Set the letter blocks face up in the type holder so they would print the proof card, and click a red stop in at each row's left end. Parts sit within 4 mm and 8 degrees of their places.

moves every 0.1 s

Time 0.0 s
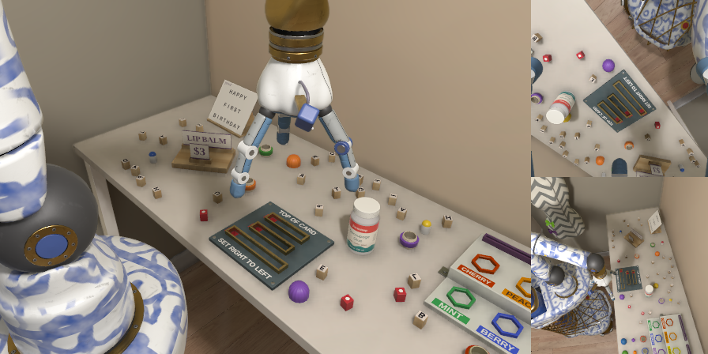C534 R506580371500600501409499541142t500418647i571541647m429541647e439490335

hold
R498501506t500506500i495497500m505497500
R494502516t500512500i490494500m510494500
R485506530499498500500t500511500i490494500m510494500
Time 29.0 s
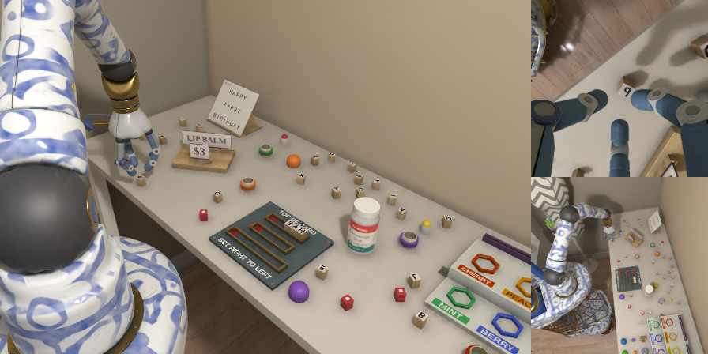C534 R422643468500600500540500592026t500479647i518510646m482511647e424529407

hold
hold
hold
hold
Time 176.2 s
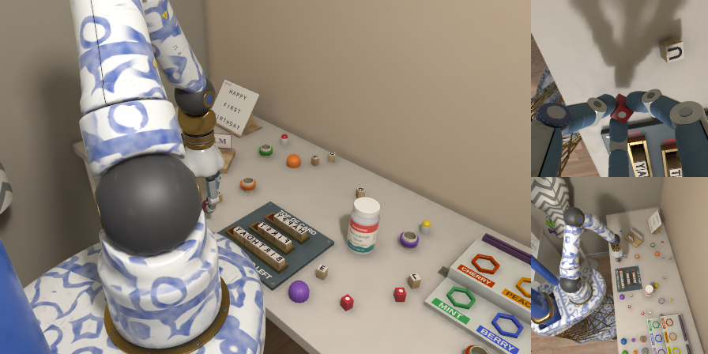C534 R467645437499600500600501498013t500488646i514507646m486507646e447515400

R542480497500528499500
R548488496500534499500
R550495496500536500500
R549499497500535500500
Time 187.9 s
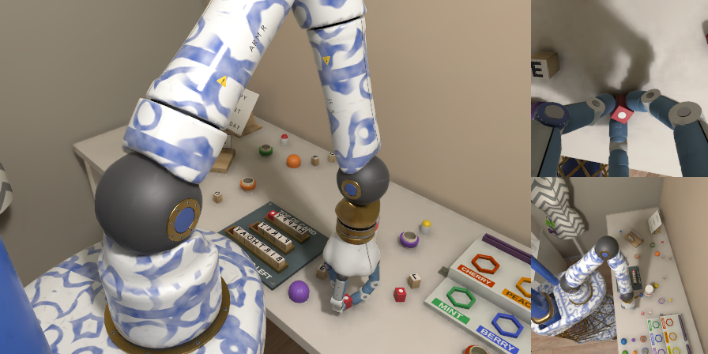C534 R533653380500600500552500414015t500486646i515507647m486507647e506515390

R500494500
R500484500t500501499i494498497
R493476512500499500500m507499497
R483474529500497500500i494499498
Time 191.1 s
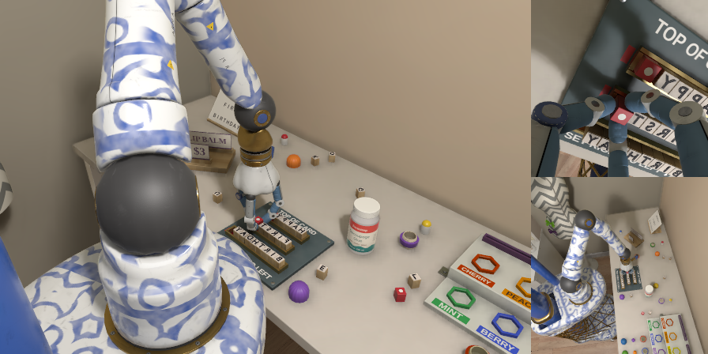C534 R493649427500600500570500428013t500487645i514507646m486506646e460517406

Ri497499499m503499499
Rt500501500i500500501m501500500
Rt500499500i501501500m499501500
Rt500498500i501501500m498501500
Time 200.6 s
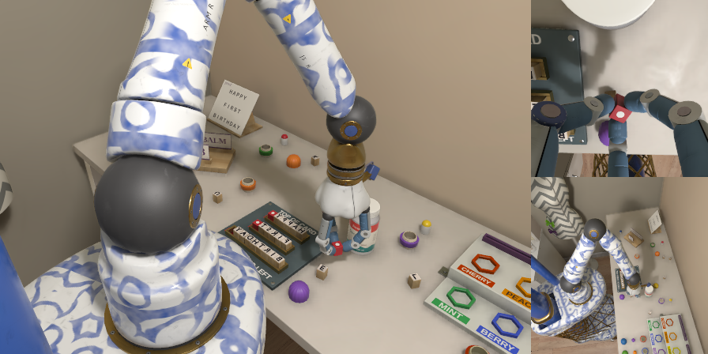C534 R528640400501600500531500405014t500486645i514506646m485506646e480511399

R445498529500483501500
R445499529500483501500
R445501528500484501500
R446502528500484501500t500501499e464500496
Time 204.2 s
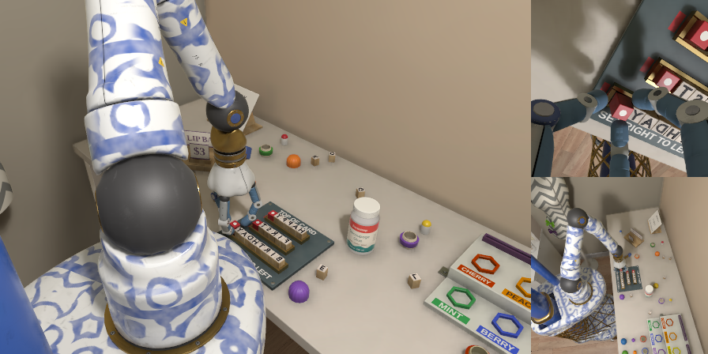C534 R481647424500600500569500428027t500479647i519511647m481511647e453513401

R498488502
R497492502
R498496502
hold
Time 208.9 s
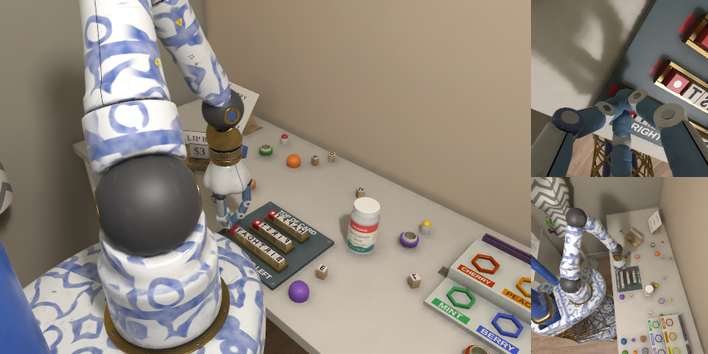C534 R479648425500600499569500428000t500496647i511498648m494506646e451514401

R502507501i490502496
R503511500t500503498
R503512500t500503498
R503513501i490504497
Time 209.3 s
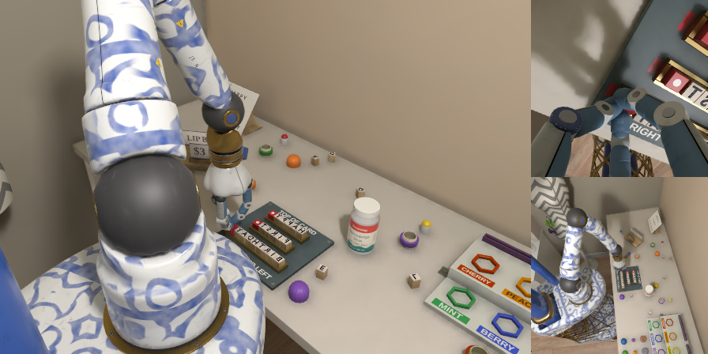C534 R480648424500600500569500428001t500494647i511496647m494504644e452514401

Rm503498500
Rt500505497i488505497m505497500
Rt500506497
hold
R502510503i487504497
R502504503
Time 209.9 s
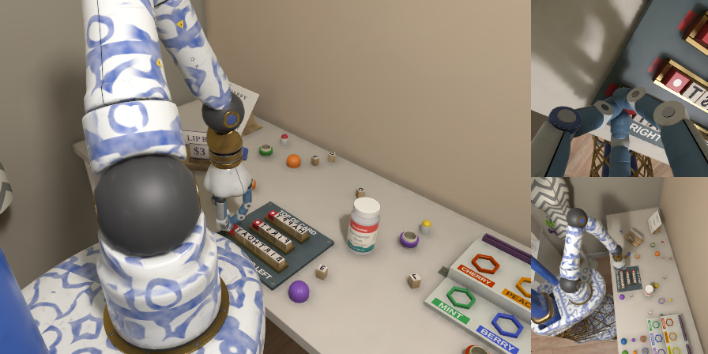C534 R480649424500600500569500428001t500494646i511495647m494504644e452514401

R502497502
R502491502i487503496m506496499
R502485501t500506497i487502495
R501482500t500506498i487501495
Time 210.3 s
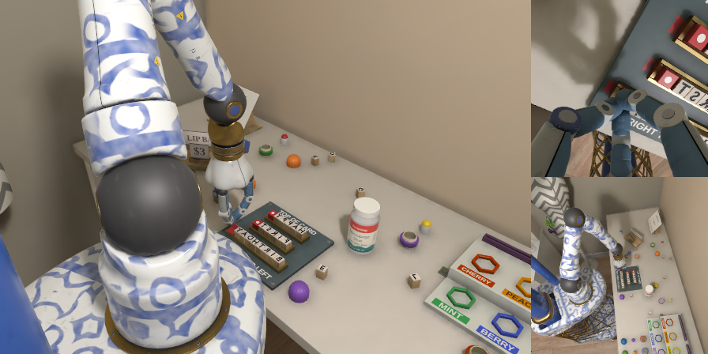C534 R480644425500600500569500428000t500495646i510498648m495505646e451512398

R500484500
R500489500
R500493500
Rt500504498i489501496m504495498
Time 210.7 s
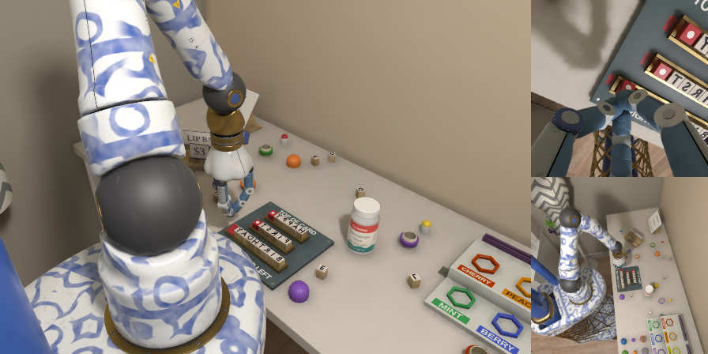C534 R480639424499600500569501428000t500495647i511498648m495506647e450509394

R500499500i489502497m504496498
Rt500503498i490502497m503496498
hold
Ri490502496m503497498
hold
Rt500503498i492500496
R500500501499500501500t500498498i496502497m499499498
R501499502497500503500t500488500i506508499m491504500
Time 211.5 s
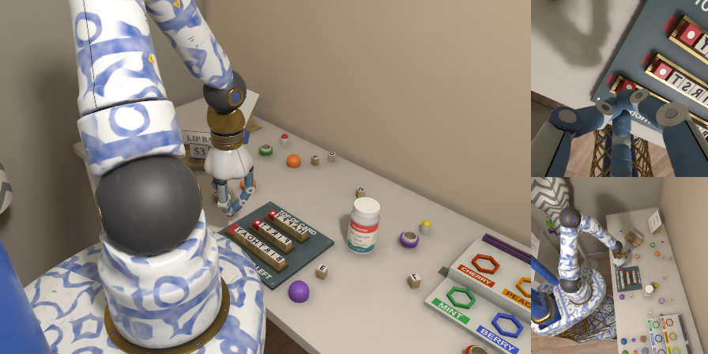C534 R480639425498600499569500428002t500494646i511499647m494506646e449509394

R502501503493500507500t500483499i511514499m485507500
R502505504490500509500t500483500i512511500
R502506503491500510500t500490500i508508500
R502505501492500509500
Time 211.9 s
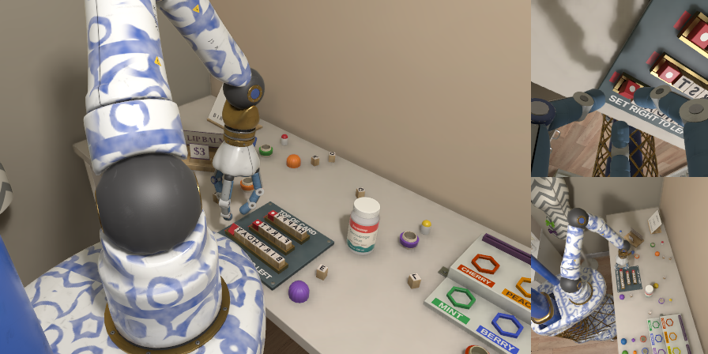C534 R481641426487598488569500428031t500476646i521511647m481512646e453514402

R501504500494500506500i500502500
R500503501497500503500i499500500
R500501500t500501500
Rm500499500
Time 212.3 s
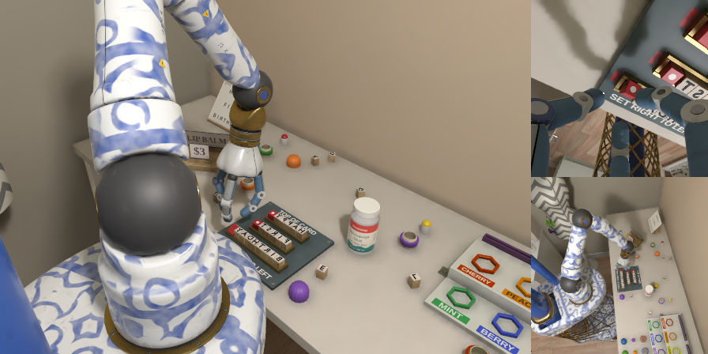C534 R481642426482597482569500428033t500476646i521513647m479513647e455517405

hold
Ri499499500
hold
R500502500
R500505501
R500506501e498506505
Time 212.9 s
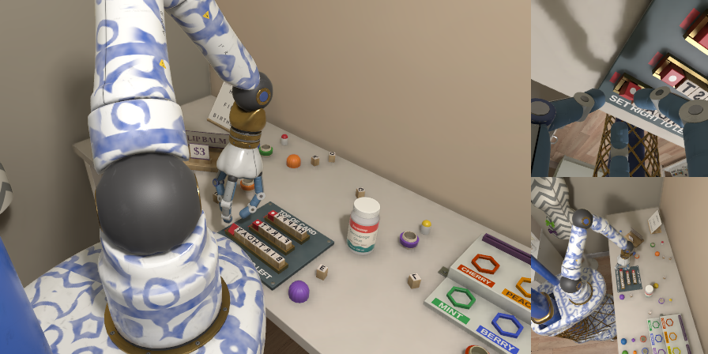C534 R481643426482597483569500428031t500476646i520512646m479512646e455518406

R500505501
R500505501
R500506501
R500506501
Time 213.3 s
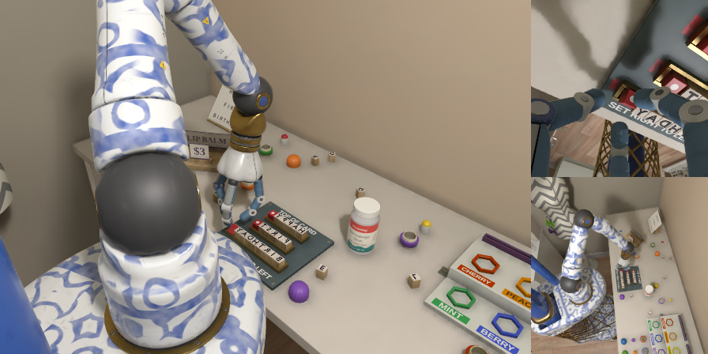C534 R481645426482597482569500428031t500476646i520512646m479512646e454520408

R500505500
R500505500
R500505501
R500506501
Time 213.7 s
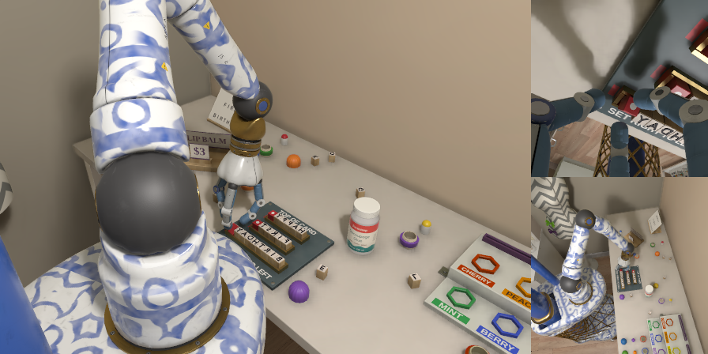C534 R481647427482597482569500428031t500476646i520512646m479512646e455522409

R500506500
R500505500
R499504499
R498503498
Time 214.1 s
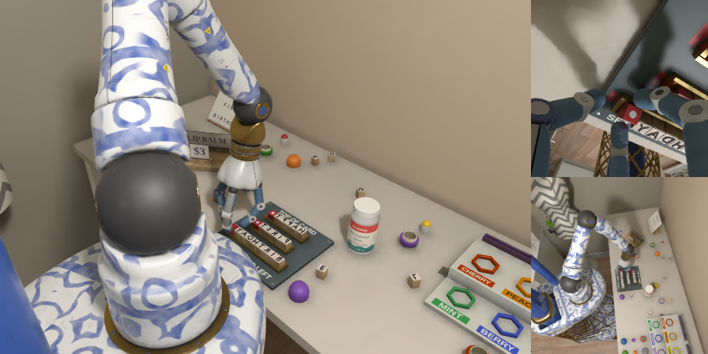C534 R481650427482597483569500428031t500476646i520512646m479512646e455523410

R497501497
R497499498502500498500
R498497498504500496500
R498496498505500495500
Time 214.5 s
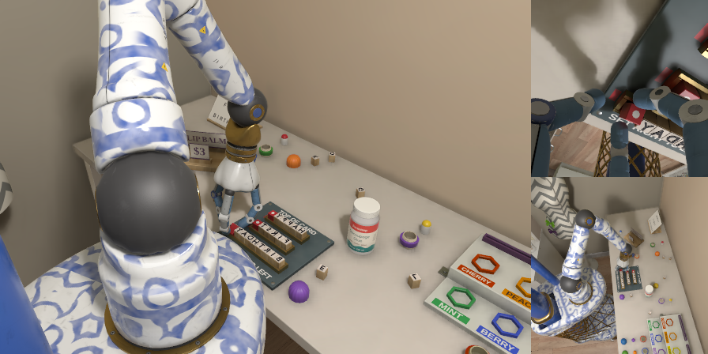C534 R480650426485598485569500428031t500476646i520511646m479512646e454521408

R498497497506500494500
R497497497507500493500
R496497497507500493500
R496498497507500493500
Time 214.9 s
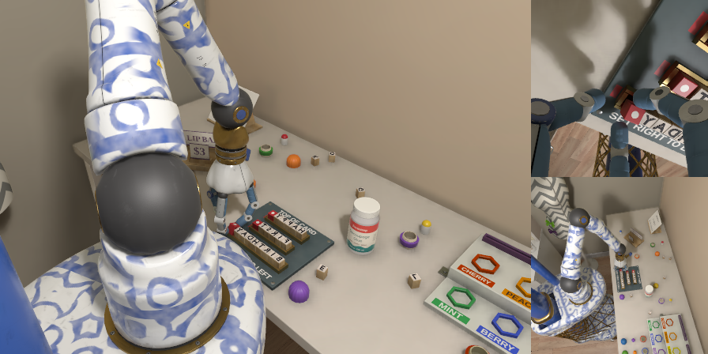C534 R479649425493600494569500428031t500476646i520512646m479512646e451516403

R497498497506500494500
R498498498
R499499500501500499500
R500500500
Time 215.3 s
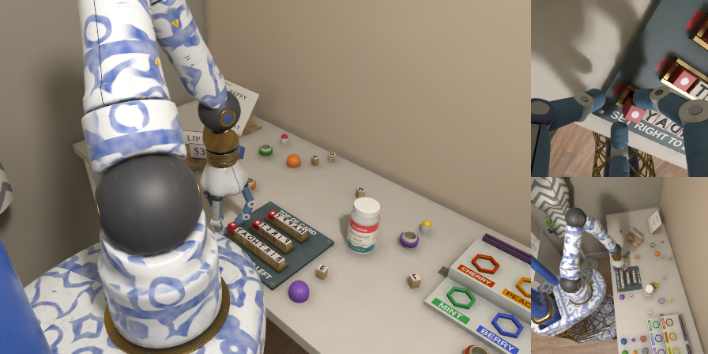C534 R478648424500600500569501428031t500476646i520512646m479512646e450514400

hold
hold
hold
hold
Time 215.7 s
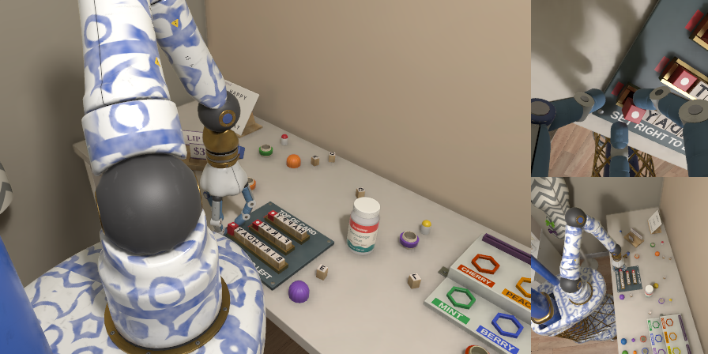C534 R478648424500600500569500428031t500476646i520512646m479512646e450514400

Rt500504500i496498500m505497500
Rt500510500m509495500
Rt500507500i496498500m504498500
Ri496497500m505497500
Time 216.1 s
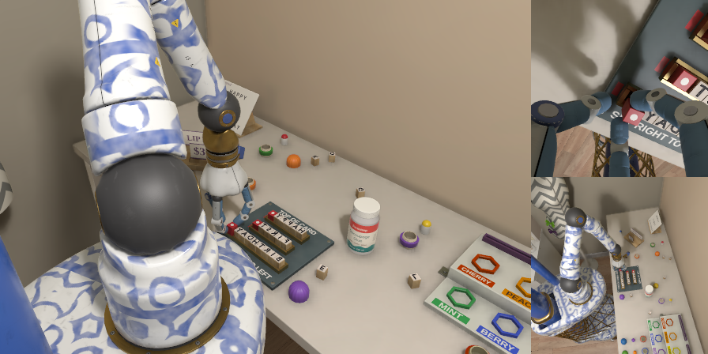C534 R478648424500600500569500428019t500484646i517510647m485509647e450514400

Rt500502500i496497500
Rt500500501i499499499m502499499
Rt500503499i495498497m505497497
Rt500504498i493497496m507497496
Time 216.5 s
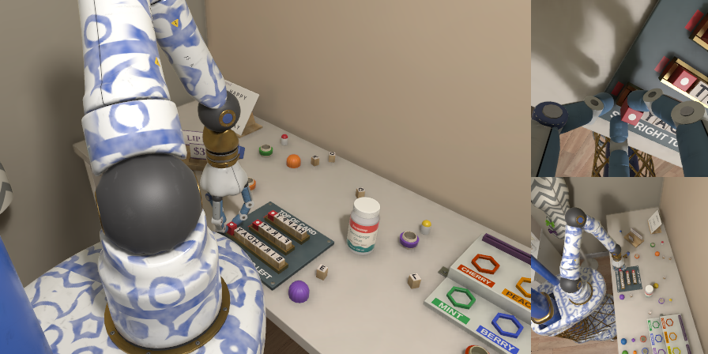C534 R478648424500600500569500428016t500485647i516508646m486507646e450514400

R500499500t500505498i492497497m508497497
R500498500
R501497500
R502497502
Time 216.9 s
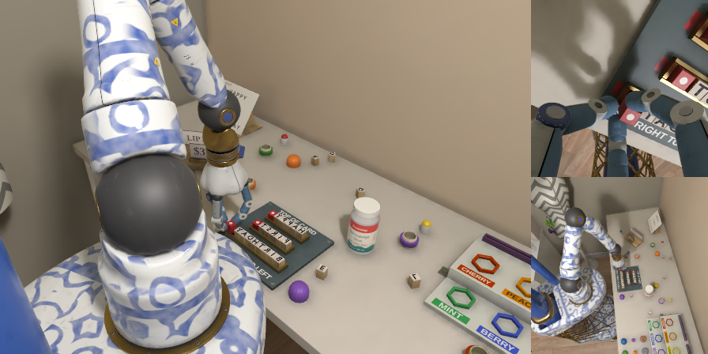C534 R478648424500600500569500428011t500490645i515507646m487505646e450513400

R502498503i493498497
R502499503
R502500502
hold
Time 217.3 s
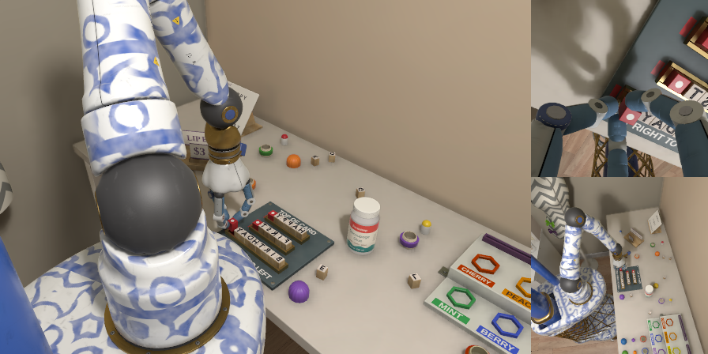C534 R479647425500600500569500428011t500490645i515506646m487505646e450513400

hold
hold
R502501499504502502500
R503502497507503503500
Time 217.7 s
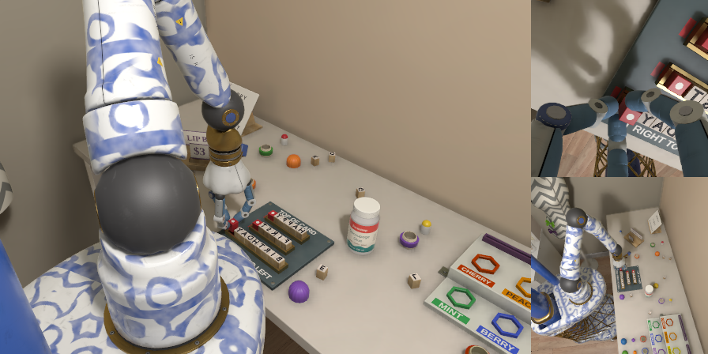C534 R479648425498600504568504427011t500490645i515506646m487505646e453513400

R503502497505502503500
R501503499
R500503500
Rm507499497
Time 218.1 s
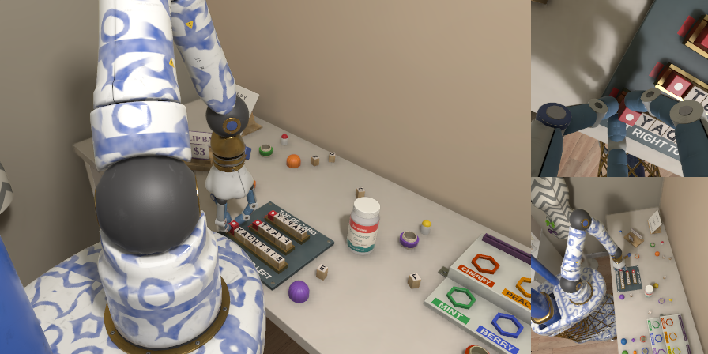C534 R480649425497600507567508426011t500490645i515506646m487504646e459511400

hold
R500501500
hold
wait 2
Rt500497501i496501499m504501499
